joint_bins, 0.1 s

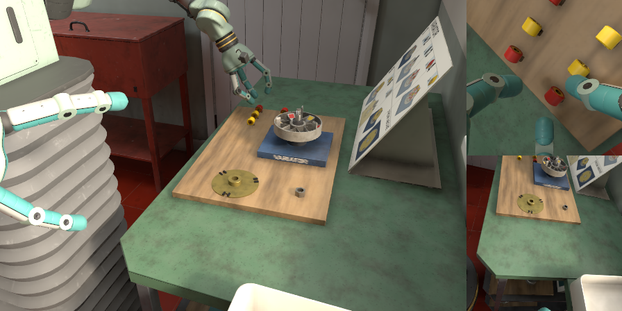R joints 35 57 -9 119 -92 89 -136, 421 -198 1116, 19 87 -45, 94 -29 -18, 142, tips 0 -82 147, 71 41 147, -71 41 147. L joints 59 94 -83 117 -132 48 -87, 411 508 894, 52 2 -86, -31 -93 -20, 42, tips 0 29 147, 25 -15 147, -25 -14 147. Torso joints 381. Base. Camera 719 -473 1323, -31 79 -52, 94 35 -3

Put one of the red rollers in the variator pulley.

128 128 128 128 128 128 128 255 128 128 128 128 128 128 128 128 128 126 127 126 125 128 121 127 76 128 128 128 128 128 128 128 128 128 128 128 128 128
